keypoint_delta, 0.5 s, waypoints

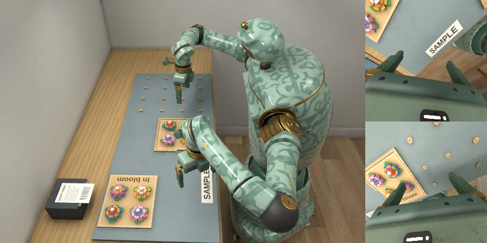R -16 804 1042, -1 100 -1, 30 1 95, 110. L 29 785 575, 1 100 0, 89 -1 46, 110. Base. Camera 924, -2 68 73, 100 2 0

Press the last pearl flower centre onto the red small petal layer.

R549466591503501501504498501 L500500500500500500500500500 B500500500
